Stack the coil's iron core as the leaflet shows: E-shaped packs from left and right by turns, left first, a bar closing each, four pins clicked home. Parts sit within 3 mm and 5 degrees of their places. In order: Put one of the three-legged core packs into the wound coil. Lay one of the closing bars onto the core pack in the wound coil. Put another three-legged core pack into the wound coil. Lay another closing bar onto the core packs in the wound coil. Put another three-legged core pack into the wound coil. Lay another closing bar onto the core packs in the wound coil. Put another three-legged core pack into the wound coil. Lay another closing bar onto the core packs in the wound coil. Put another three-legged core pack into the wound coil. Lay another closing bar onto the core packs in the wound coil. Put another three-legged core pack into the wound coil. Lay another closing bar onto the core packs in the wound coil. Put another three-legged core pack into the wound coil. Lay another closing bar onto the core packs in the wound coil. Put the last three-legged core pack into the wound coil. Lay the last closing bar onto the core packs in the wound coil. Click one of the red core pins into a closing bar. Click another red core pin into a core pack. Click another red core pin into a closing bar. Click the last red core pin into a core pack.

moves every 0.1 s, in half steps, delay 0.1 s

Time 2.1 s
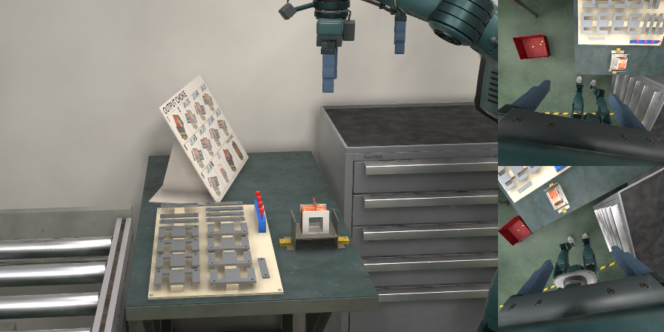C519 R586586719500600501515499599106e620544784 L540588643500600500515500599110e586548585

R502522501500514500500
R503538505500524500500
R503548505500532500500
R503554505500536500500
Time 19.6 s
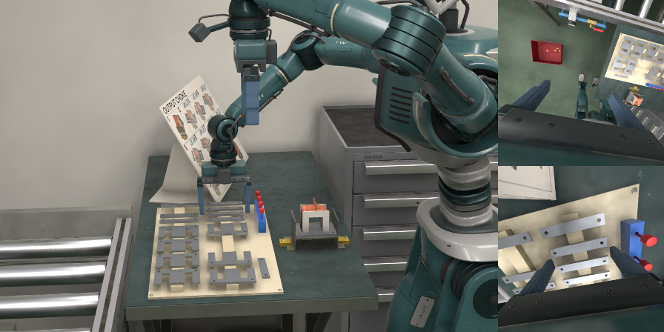C519 R484694738501600493600499507104e539595769 L501588587499600500493500600110e557550540

R500500500500500500460
R500500500500500500490
R500498500500500500490
R500488500500500500490
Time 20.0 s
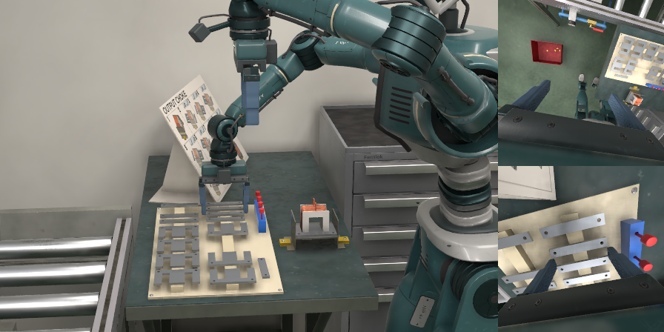C519 R484694738501600493600499507095e539595769 L501588587499600500493500600110e557550540

R503474500
R510454498
R522440492
R550444479500498500500
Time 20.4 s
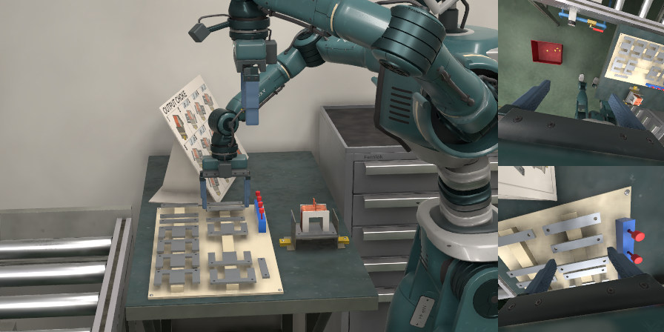C519 R486686738501600494600500507095e544591772 L501588587500600500493500600110e557550540

R576458469
R591476463498498499500
R598492461498496499500
R601502463
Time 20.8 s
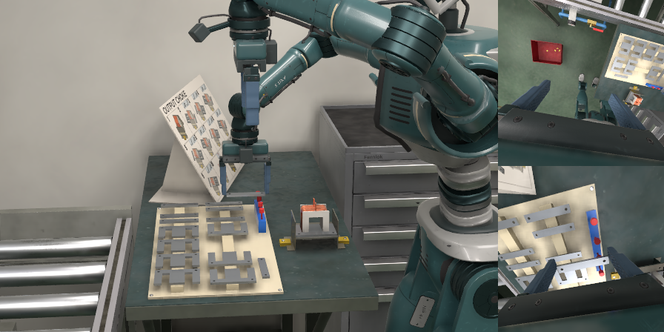C519 R503678731500600493600500509095e555589779 L501588587500600500493500600110e557550540

R600510468498498499500
R597524472498496499500
R588536476498494499500
R574538475
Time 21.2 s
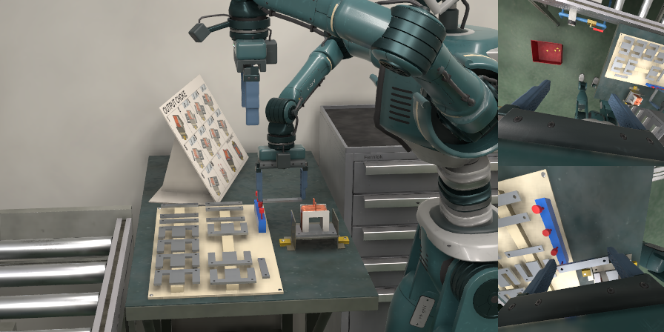C519 R525682724501600493599500512095e564592783 L501588587500600500493500600110e557550540

R557534474500498500500
R539524477
R523514485
R511508493
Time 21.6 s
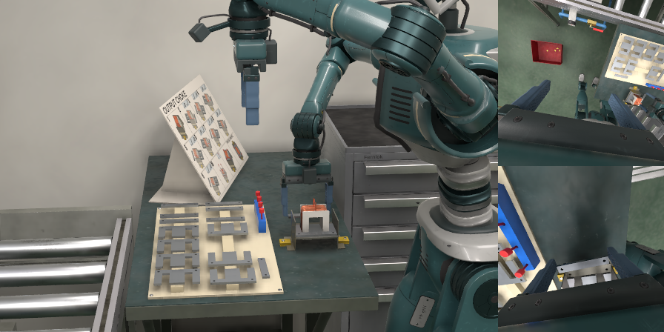C519 R537688719501600493599500513095e562595782 L501588587499600500493500600110e557550540

hold
hold
hold
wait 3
R502502491
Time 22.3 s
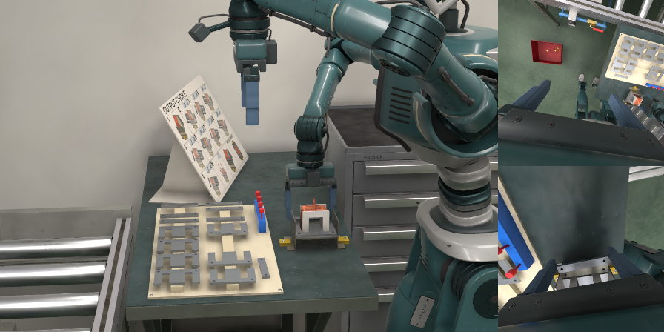C519 R537689719501600493599500513095e562595782 L501588587499600500493500600110e557550540

R503502484
R498502486
R495500491498500499500
R496500492498504499500
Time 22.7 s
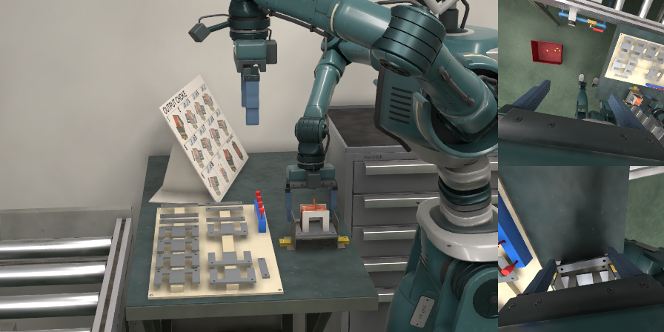C519 R537689716501600492599500513095e559595780 L501588587499600500493500600110e557550540

R499500492500506500500
R502498491500506500500
R502498491500508500500
R502500494
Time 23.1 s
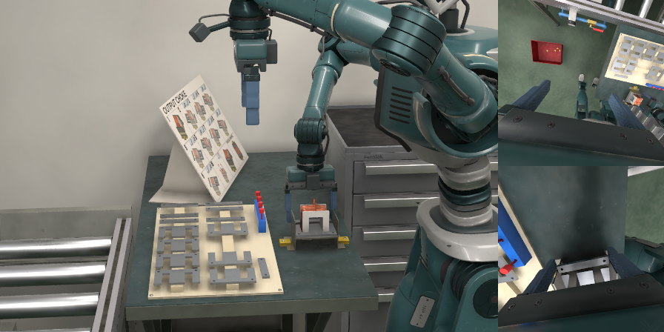C519 R537689714502600492600499509095e557596780 L501588587499600500493500600110e557550540

R503500497500502500510
R501500498500500500506
hold
hold
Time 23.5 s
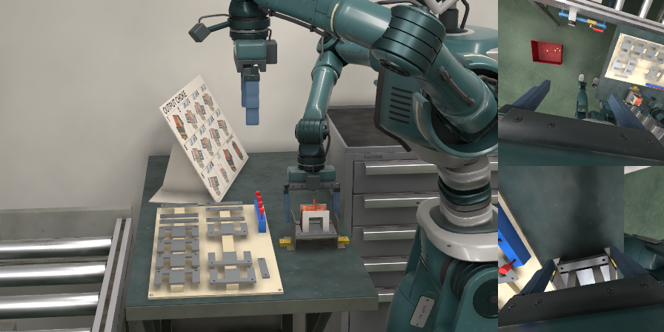C519 R538689714501600492600499507101e557596780 L501588587499600500493500600110e557550540

R499500502
R499500507
R500500510
R501500508502500501500
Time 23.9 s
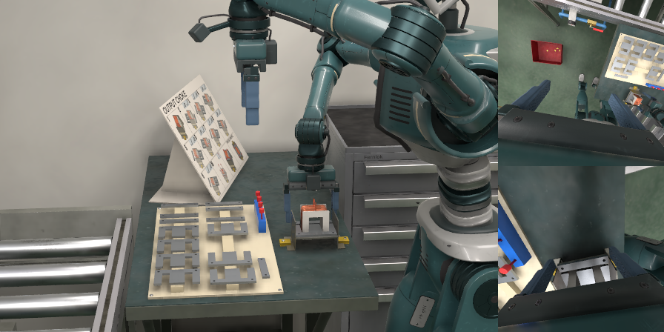C519 R537689715501600492600499507101e558596780 L501588587499600500493500600110e557550540

R499500504
hold
R500500500500500500490
hold
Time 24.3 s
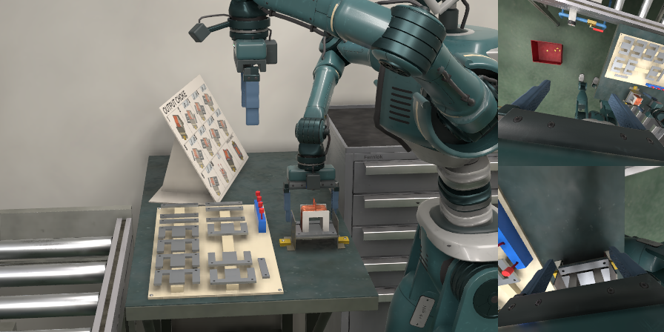C519 R537689715501600493600500507101e559596780 L501588587499600500493500600110e557550540

hold
hold
hold
R501500496
R500500490
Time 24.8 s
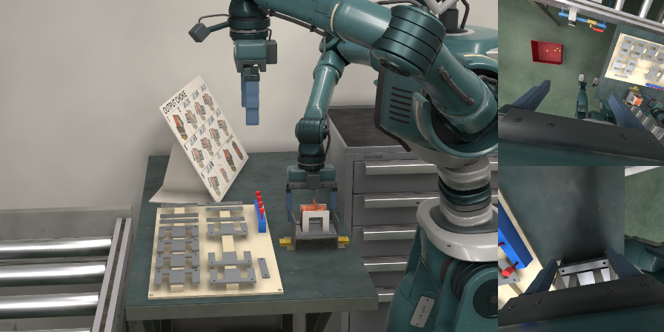C519 R538689715501600493600500507091e558596780 L501588587499600500493500600110e557550540

R500500490
R501500493
R501500496
hold
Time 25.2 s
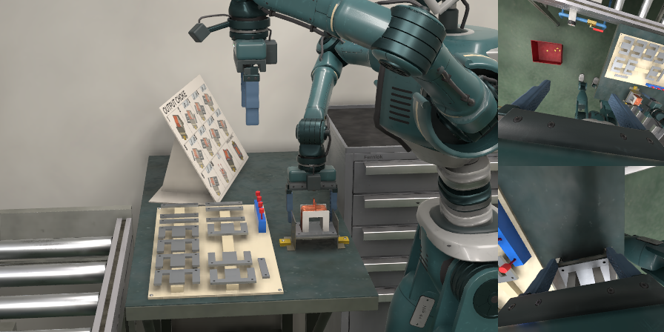C519 R538689714501600493600500507091e557596779 L501588587499600500493500600110e557550540

hold
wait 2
R495492509
R488482518498500499513
R472468522
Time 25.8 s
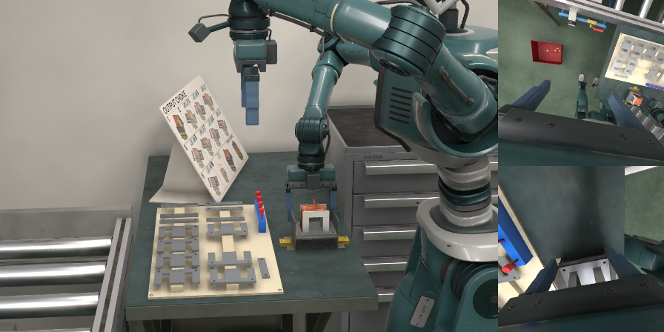C519 R536687715501600493600499507097e559595781 L501588587499600500493500600110e557550540

R454460522
R431462516
R413468507
R402478501
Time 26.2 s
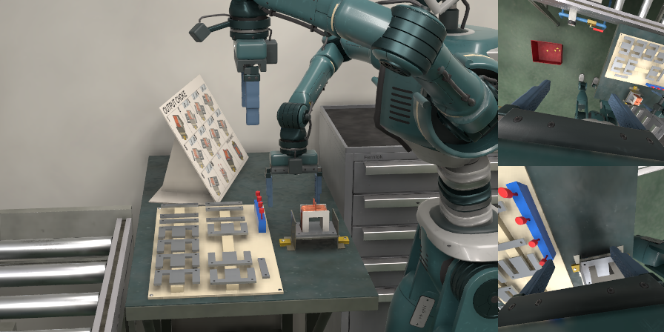C519 R522679719501600492600499507104e558592780 L501588587499600500493500600110e557550540

R400488497
R398494493500500503500
R398498490
R398500490
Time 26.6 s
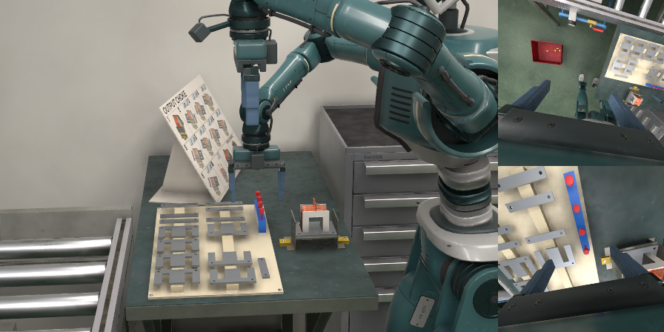C519 R499678717501600493600500507104e545592773 L501588587499600500493500600110e557550540

R399500491
R399504491e439504446
R399508491
R402516491502498501500
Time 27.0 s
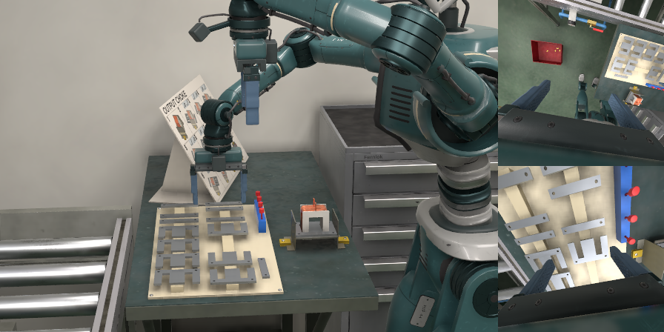C519 R476678715501600493600500507104e531593761 L501588587499600500493500600110e557550539

R408524493
R424530496
R444532496
R466528498
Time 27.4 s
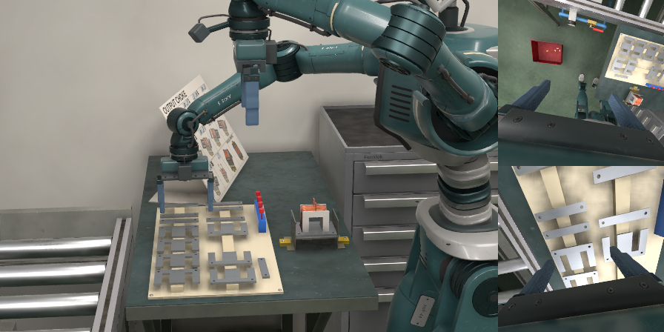C519 R460685713501600493600499508104e522600747 L501588587499600500493500600110e557550539

R482520501
R493512502
hold
R500502500
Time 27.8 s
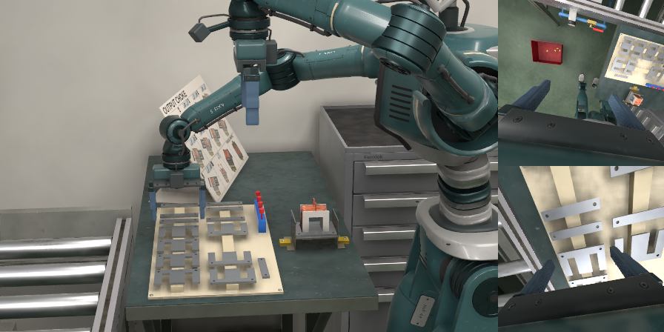C519 R457687713501600493600500508104e520602744 L501588587499600500493500600110e557550539

hold
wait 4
R501514498500502500500
R501526498
R501528498
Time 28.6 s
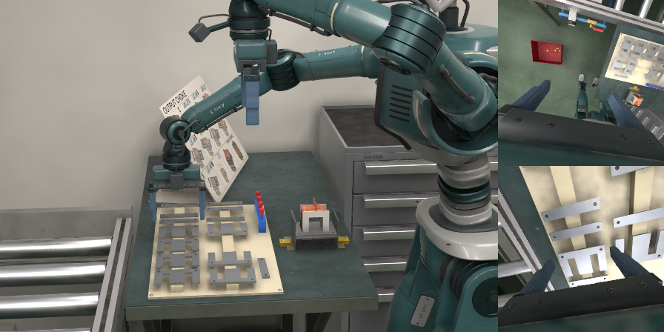C519 R457690713501600493600500507104e520604743 L501588587499600500493500600110e557550539

R500522500
R500514500
hold
hold
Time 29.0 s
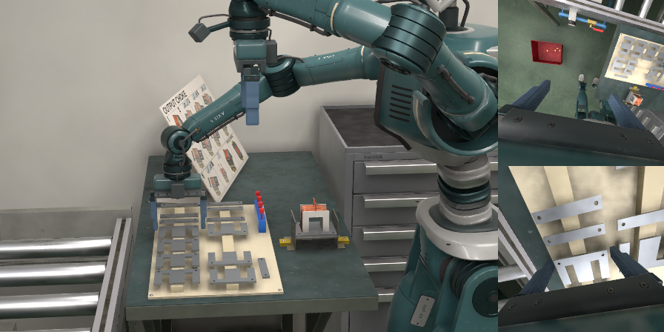C519 R457694713500600493600500507104e520606742 L501588587499600500493500600110e557550539

R500500500500500500460
R500502500500500500460
R500502500500500500460
R500500500500500500460
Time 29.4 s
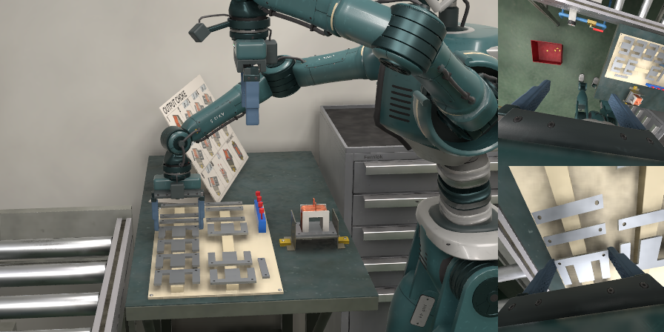C519 R457694713500600493600500507096e520606742 L501588587499600500493500600110e557550539

R500498500500500500490
R502488501500500500490
R506476502500500500490
R521460506
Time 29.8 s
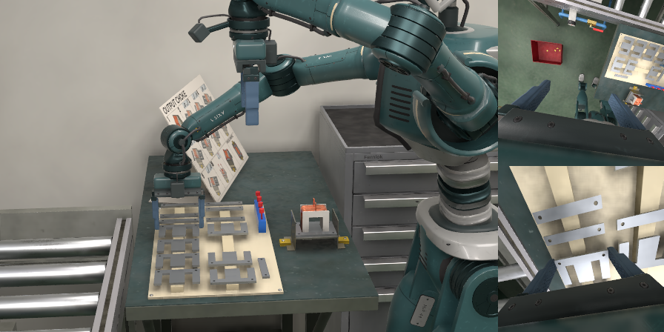C519 R458691713500600493600500508096e521604743 L501588587500600500493500600110e557550539

R536448513
R559450519
R582460525e553458578
R596472528498500499500e561466577
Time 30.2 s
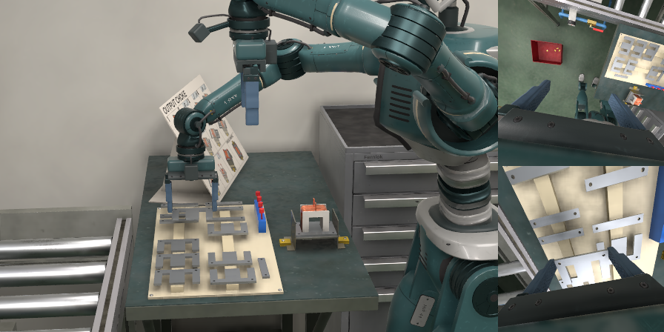C519 R471681717500600494600501507096e529596758 L501588587500600500493500600110e557550539

R600484526e566480571
R602494526e570488563
R601494524e569488555
R603496521
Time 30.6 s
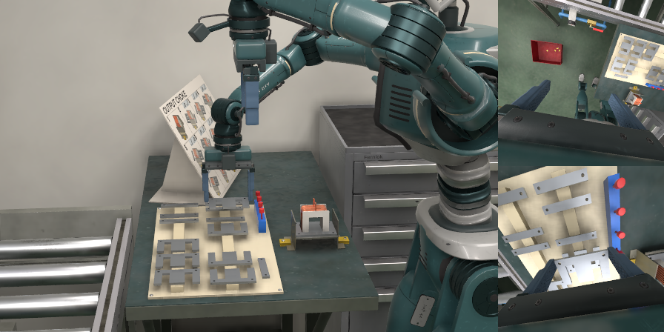C519 R493679723500600493600501507096e544592773 L501588587499600500493500600110e557550539

R604498517
R605498513
R605502510
R602512507
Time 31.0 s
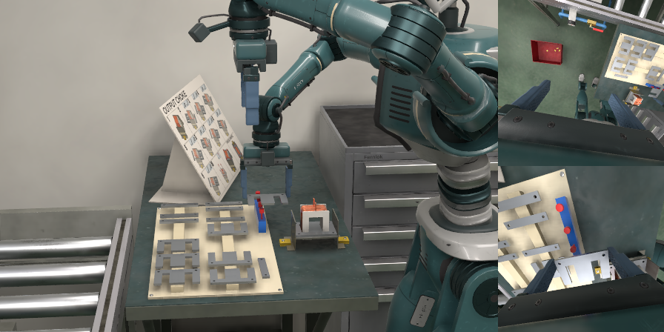C519 R516678726500600493600500507096e562592782 L501588587500600500493500600110e557550540

R596522505498502499500
R577532503
R557538499
R536532493
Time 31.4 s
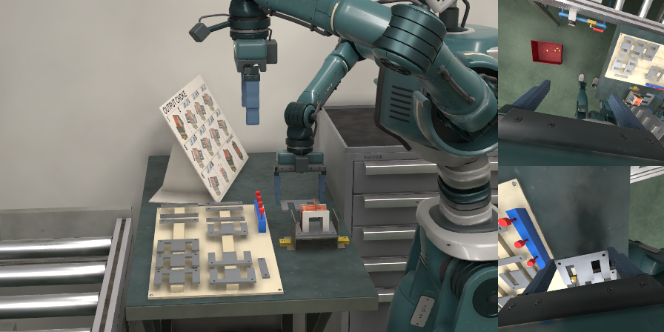C519 R534685727500600492600500506096e572593785 L501588587499600500493500600110e557550540

R521520493
R509508495
hold
hold
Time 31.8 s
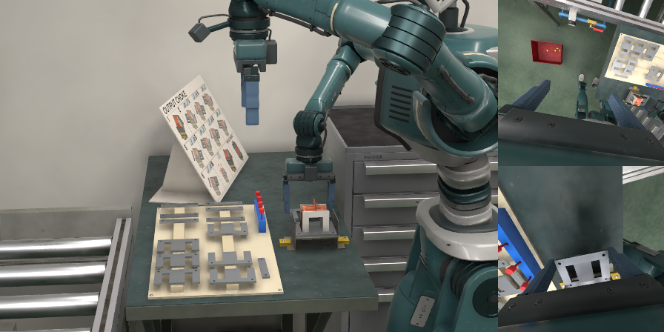C519 R537688726501600492600500506096e571594784 L501588587499600500493500600110e557550540

hold
R499500494500498500500
R500500487502498501500
R501500480
R502500478
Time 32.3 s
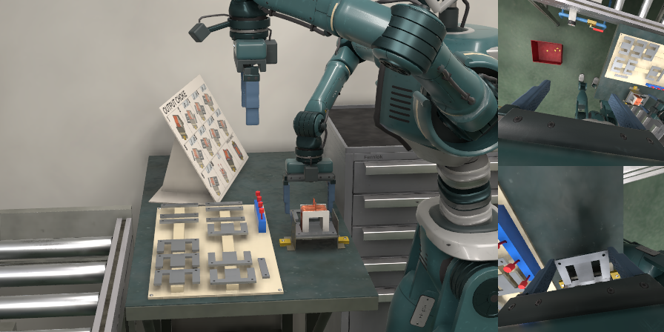C519 R537688724500600493600500507096e568595784 L501588587499600500493500600110e557550540

R502500478
R502500476
R503500467
R503500461
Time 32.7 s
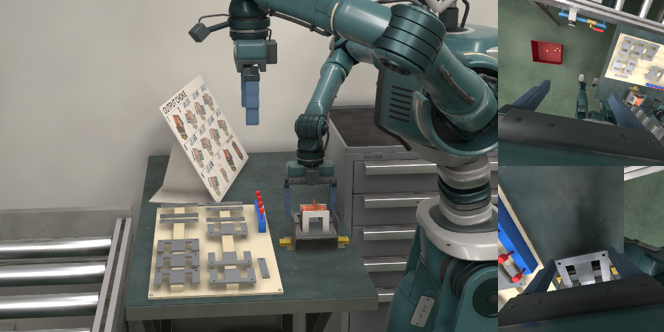C519 R537688719500600493600500507096e563596782 L501588587499600500493500600110e557550540

R501500473
R500500487500500500510
R501500496500500500505
hold
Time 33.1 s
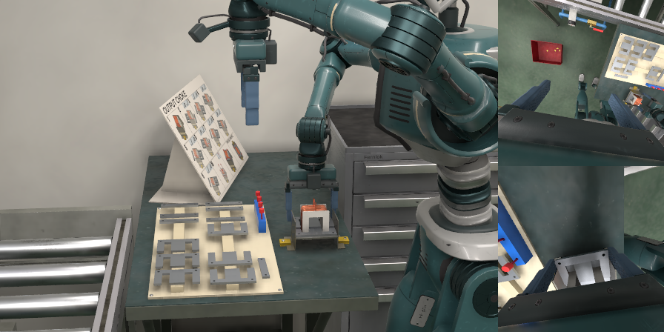C519 R537688714500600493600500507103e559598780 L501588587499600500493500600110e557550540

hold
R499500504
R498500519498500499500
R498500532
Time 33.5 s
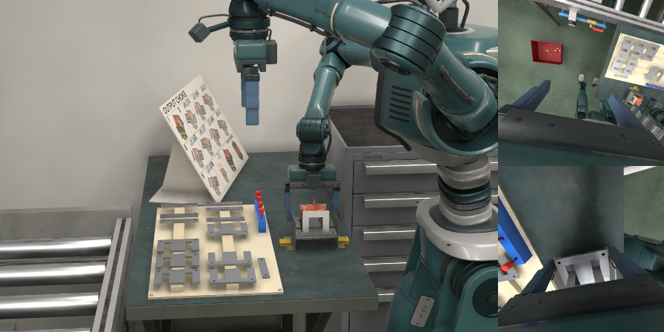C519 R537688714500600493600500507101e561597781 L501588587499600500493500600110e557550540

R500502526
R500504510
R499504502
hold
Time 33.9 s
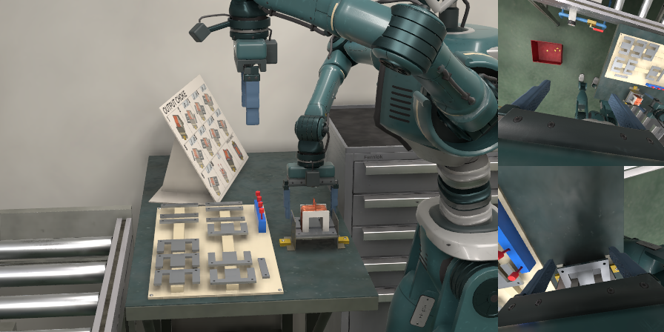C519 R537689719501600492600500507101e564596782 L501588587499600500493500600110e557550540

hold
R500500500500500500490
hold
hold
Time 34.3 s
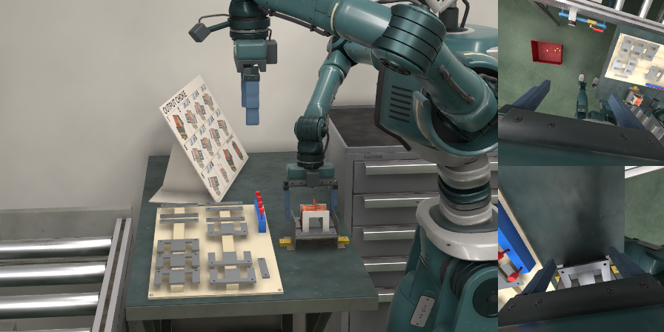C519 R537689719501600492600500507091e564596782 L501588587499600500493500600110e557550540

hold
R501500498
R501500486
R503500474e469502488
R503500474
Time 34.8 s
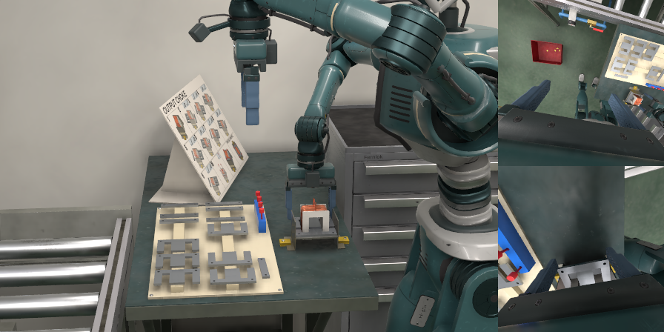C519 R537689717501600492600500507091e560597781 L501588587499600500493500600110e557550540

R501500483
R500500490
hold
hold
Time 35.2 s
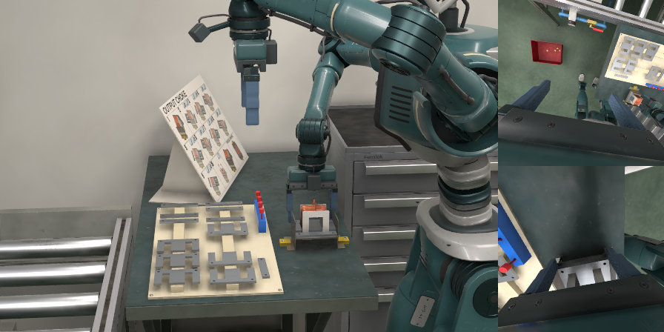C519 R538689713501600493600500507091e558597780 L501588587499600500493500600110e557550540

hold
hold
R495492509
R488484521500500500513
R474474536
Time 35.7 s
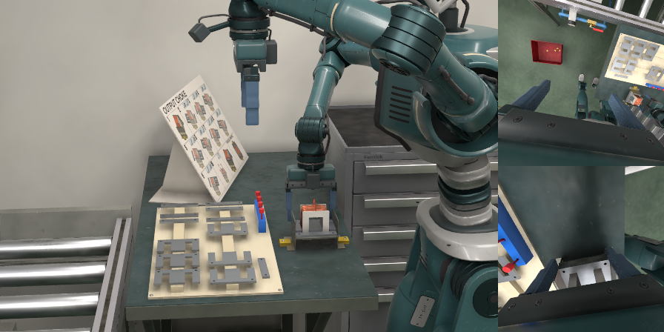C519 R536687716501600493600500507092e560596781 L501588587499600500493500600110e557550540

R457466545503500500500
R437460547504500501500
R421462547507500501500
R409470543507500501500
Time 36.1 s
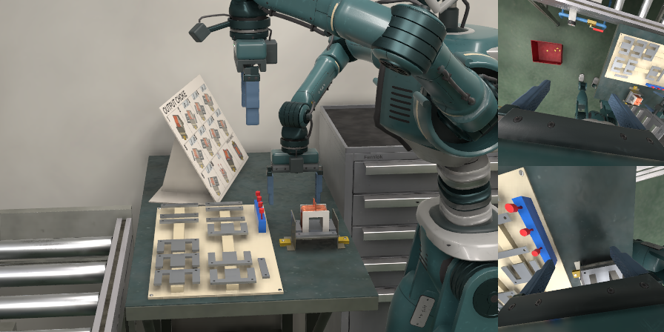C519 R523679726500600496600500507104e564593782 L501588587499600500493500600110e557550540

R403480538507500501500
R402490536507500501500
R400500535507498501500e443494475
R403510535507498501500e438496468
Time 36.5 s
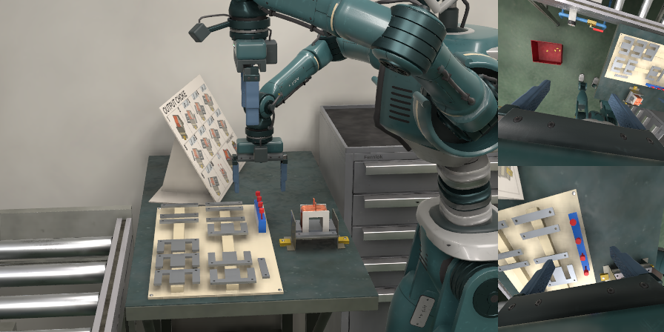C519 R501677734500600501600499508104e553592778 L501588587499600500493500600110e557550540

R408520534509500502500e442504467
R429532528507500503500e453512470
R453542524506500502500
R476538514
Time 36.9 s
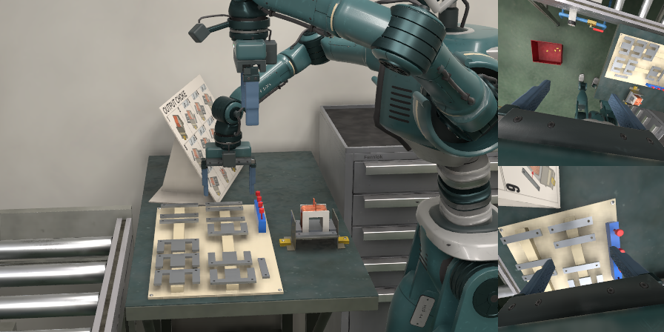C519 R485684740500600506600500508104e543594771 L501589587500600500493500600110e557550540

R492528507
R499514502
hold
R500500500
